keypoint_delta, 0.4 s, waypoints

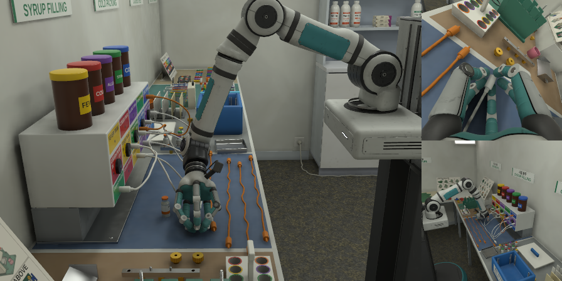R -43 540 924, 4 49 -87, -96 27 11, 22, tips 0 -20 145, 18 -6 145, 11 15 145, -11 14 145, -17 -6 145. Base. Camera 1375, -1 33 94, 100 2 0

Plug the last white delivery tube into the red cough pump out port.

R500499500495502500504499499t500499501i502500501m501501501r499502501l499500501 B500500500
